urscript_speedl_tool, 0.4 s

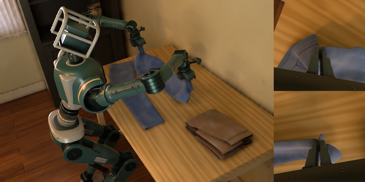R 191 928 1305, 23 97 12, 46 0 -89, 6. L -61 944 1763, 24 97 10, 62 -7 -79, 6. Base. Camera 1834, -6 58 81, 99 10 0

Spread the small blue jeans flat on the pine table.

speedl(in_tool([-0.070, -0.004, -0.083, 0.00, 0.27, 0.00]), a=5) # right
rq_move(238) # right
speedl(in_tool([-0.054, -0.012, -0.071, -0.05, 0.28, 0.13]), a=5) # left
rq_move(238) # left
set_base([0.000, 0.000, 0.000])
